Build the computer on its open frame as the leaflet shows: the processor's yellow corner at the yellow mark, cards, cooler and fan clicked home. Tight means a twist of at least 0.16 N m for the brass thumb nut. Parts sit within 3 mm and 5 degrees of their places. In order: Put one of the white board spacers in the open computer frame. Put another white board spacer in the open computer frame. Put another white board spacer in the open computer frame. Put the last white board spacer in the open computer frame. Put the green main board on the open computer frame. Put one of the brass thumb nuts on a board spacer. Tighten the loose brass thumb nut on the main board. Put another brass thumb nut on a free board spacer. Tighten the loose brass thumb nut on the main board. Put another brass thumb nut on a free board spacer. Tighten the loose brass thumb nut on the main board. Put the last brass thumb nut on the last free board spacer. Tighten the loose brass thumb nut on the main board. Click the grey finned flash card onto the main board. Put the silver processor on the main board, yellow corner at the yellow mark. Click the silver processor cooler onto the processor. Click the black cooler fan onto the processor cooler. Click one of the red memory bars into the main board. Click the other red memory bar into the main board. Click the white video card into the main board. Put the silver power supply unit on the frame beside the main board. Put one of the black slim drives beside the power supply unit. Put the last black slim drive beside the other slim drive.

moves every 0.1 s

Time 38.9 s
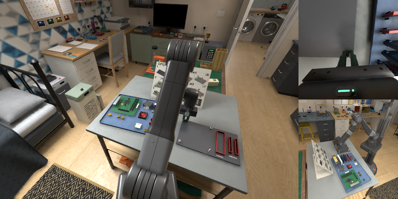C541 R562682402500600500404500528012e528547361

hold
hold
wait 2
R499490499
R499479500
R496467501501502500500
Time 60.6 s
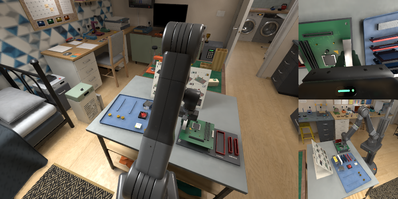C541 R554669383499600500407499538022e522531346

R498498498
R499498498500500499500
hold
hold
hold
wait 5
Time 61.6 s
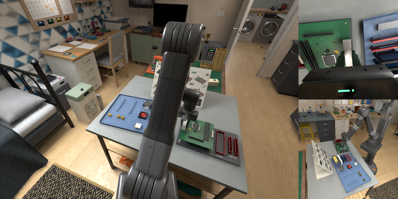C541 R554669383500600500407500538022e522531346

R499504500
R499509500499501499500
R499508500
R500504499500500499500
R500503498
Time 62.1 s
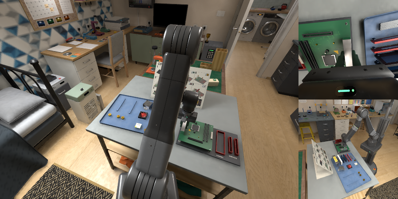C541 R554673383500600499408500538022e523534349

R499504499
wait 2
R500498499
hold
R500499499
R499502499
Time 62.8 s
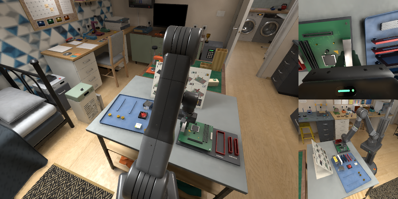C541 R554674383500600500408500538022e523535350

R499505499
hold
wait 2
R500500499500500500512
hold
hold
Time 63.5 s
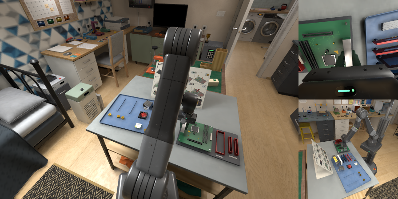C541 R554676383500600500408500538022e524536351

hold
hold
hold
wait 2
R498490499
R497479499
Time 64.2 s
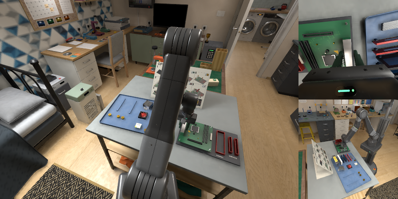C541 R554675383500600499408500538034e523535350

R490470501500497500500
R480468504500492500500
R464478509500486500500
R451491513500480500500
R444501515500478500500
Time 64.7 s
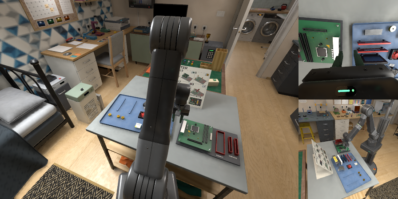C541 R539663387500600500402500519034e512527344

R443506514500477500500
R443508514500477500500
R442508515500477501500
R442508515500477501500
R443508515501477501500
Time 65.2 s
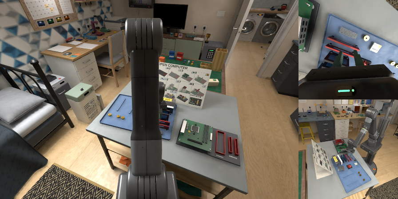C541 R508667395501600499403501476034e494530348

R443508514501477501500
R443508515500477501500
R443508515500477501500
R443508515500477501500
R444508514500477500500
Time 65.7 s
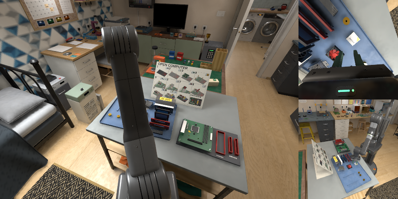C541 R477671404500600499423500437034e476536353

R446507514501478501500
R452506512500481501500
R461506510500484501500
R474509507500489501500
R486511504501494501500
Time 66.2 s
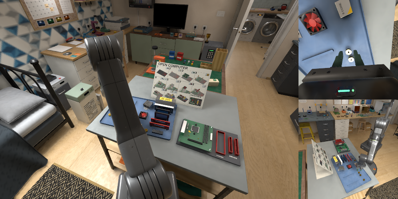C541 R455675410500600499446500416034e463543355

R495508501
R499502499500499500500
hold
hold
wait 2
R502499500
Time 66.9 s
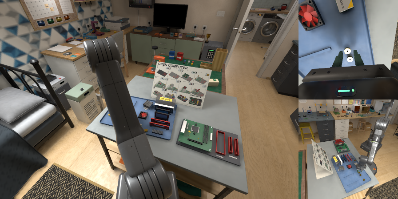C541 R452678410500600500449500414034e462545356

hold
hold
R501499499
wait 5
R501506499500501500500
R502511500
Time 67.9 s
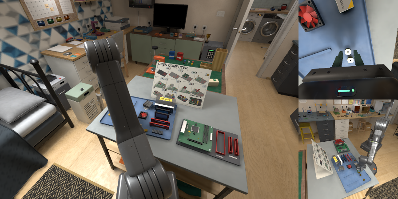C541 R453680410500600499449500414034e462545357

R502511500
R501507500
R500503499501500501500
hold
hold
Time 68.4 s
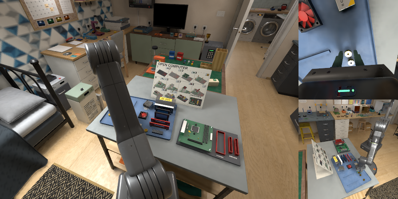C541 R453683411500600500449500414034e461548359

hold
R501499499500500500466
hold
hold
hold
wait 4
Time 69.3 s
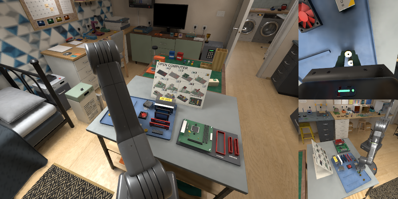C541 R453683411500600500449500414021e461547359

R501489500
R502476499
R507464496500497500500
R515460491500493500500
R533470483500486500500
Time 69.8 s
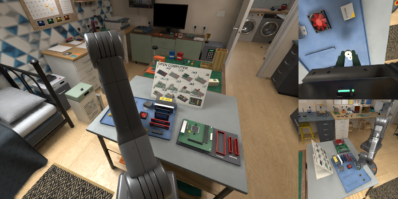C541 R456669409500600500453500412021e466538351

R550484475500478500500
R558494471500475500500
R558499469500474499500
R558501469500473499500
R559501470500473499500
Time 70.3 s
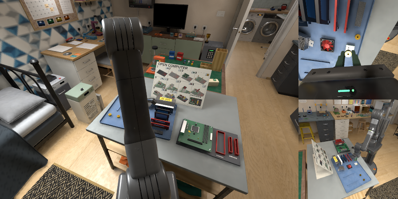C541 R489666392499600500502500400021e482528345

R559501470500474500500
R558501469500474500500
R559501469500473499500
R559501470500473499500
R558501470500474499500
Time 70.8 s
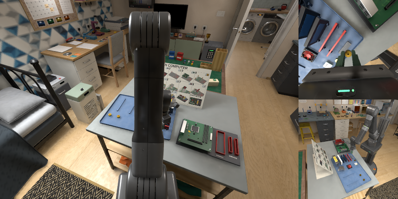C541 R517667378499600500546501411021e500525341

R557501470500474499500
R551501473500476499500
R544501478500480499500
R533501483500485499500
R524501488500489499500
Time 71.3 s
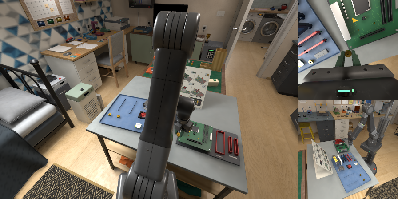C541 R544667364499600500578501438021e516524337

R513500493500494499500
hold
hold
hold
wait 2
R499499500
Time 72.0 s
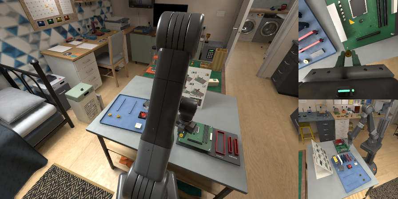C541 R546667363500600500580500440021e518524337

R498500500
R498500500
hold
hold
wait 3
R500509499
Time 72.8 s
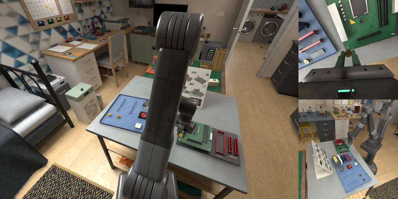C541 R545668363500600500580500440021e518524337

R500517499
R500516499
R500511499
R500508499
R499507500
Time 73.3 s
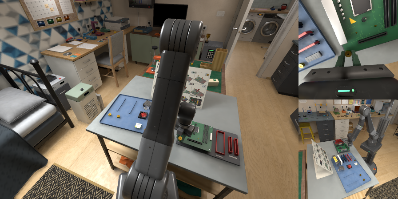C541 R546675363500600500580500440021e521529344

R499504499
R499501499
hold
hold
R500501499500524500500
R500501499500549500500
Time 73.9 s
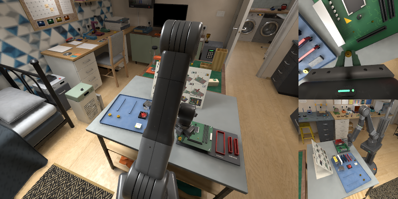C541 R546676363500600500563500422021e521530345

R500500499500558500500
R499500499500558500500
R499500499500559500500
R499500499500559500500
R499500499500558500500
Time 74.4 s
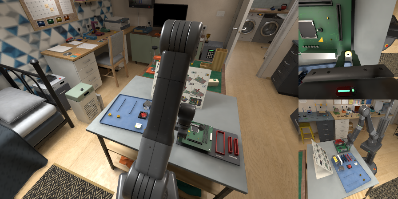C541 R546676363500600500459500409021e521530345

R499500499500558500500
R499500499500559500500
R499500499500559500500
R499500500500558500500
R499500500500558500500
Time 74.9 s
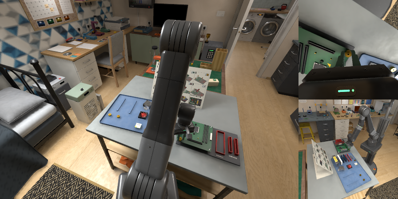C541 R546676363500600500400500496021e521530345

R499500500500559500500
R499500500501559500500
R499500500501558500500
R499500500500558500500
R499500500500558500500
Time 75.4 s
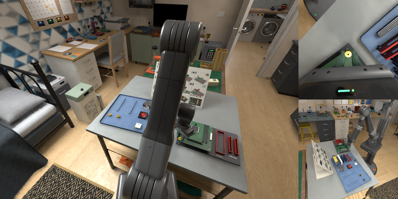C541 R545676363500600500442500582021e521530345

R500500500501559500500
R500500500501559500500
R500500500500558500500
R500499500500558500500
R500499500500559500500
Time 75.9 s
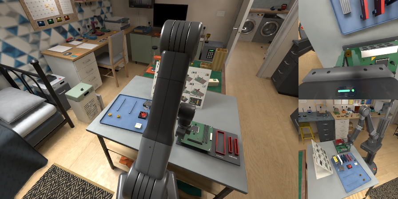C541 R545676363500600500557500582021e521530345

R500499500500559500500
R500499500500558499500
R500499500500558499500
R500499499500555500500
R500499499501534500500
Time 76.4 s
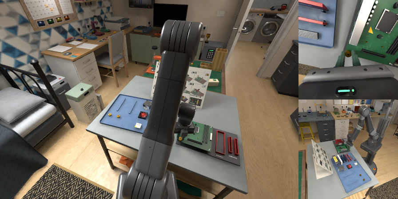C541 R546676363500600500600500493021e521530345

R499499499500512500500
R499499499500502500500
hold
R499499499500500500510
R499499499500500500508
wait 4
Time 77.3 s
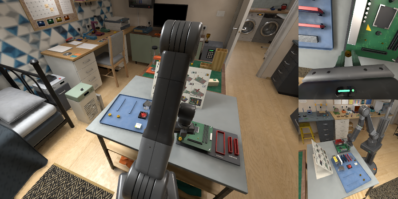C541 R545676363500600500599500489021e521530345

hold
hold
R500500500500496500500
R500500500500475500500
R500499499500453500500
